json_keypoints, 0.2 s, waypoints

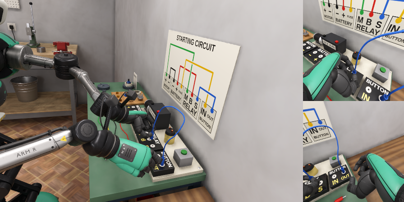R 618 -270 102, 41 54 -74, 80 -60 1, 9, tips 18 30 106, 18 64 108, 6 44 74, -10 40 66, -21 39 60. L 668 -139 84, 55 -39 -74, -57 -82 0, 1, tips 19 -35 107, 19 -57 108, 6 -46 62, -11 -43 56, -22 -42 51. Base. Camera 507 -684 482, 23 88 -41, 97 -21 9
{"right": {"points": [569.4, -334.3, 190.6, 607.0, -261.0, 102.2, 630.0, -278.1, 102.4], "thumb": [17.8, 30.2, 106.0], "index": [17.6, 64.0, 107.6], "middle": [6.4, 43.7, 74.4], "ring": [-9.7, 40.1, 65.7], "little": [-21.1, 39.1, 59.8]}, "left": {"points": [601.6, -92.3, 172.7, 661.7, -147.4, 84.0, 673.8, -130.1, 83.9], "thumb": [19.2, -35.1, 106.5], "index": [19.2, -56.9, 107.8], "middle": [6.3, -45.5, 62.2], "ring": [-10.5, -43.0, 55.8], "little": [-21.8, -42.1, 51.0]}, "base": [0.0, 0.0, 0.000]}

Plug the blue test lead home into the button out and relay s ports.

{"right": {"points": [569.3, -334.8, 190.4, 607.1, -261.4, 102.1, 630.0, -278.5, 102.3], "thumb": [17.7, 29.8, 106.2], "index": [17.7, 64.2, 107.5], "middle": [6.4, 43.8, 74.7], "little": [-21.6, 39.1, 59.1]}, "left": {"points": [600.5, -93.0, 172.2, 660.9, -147.8, 83.6, 672.4, -131.4, 83.6], "thumb": [19.1, -42.0, 103.6], "index": [19.5, -49.8, 103.8], "middle": [6.3, -45.6, 62.1], "ring": [-10.7, -43.1, 55.4], "little": [-21.3, -42.1, 51.2]}, "base": [0.0, -0.1, -0.001]}
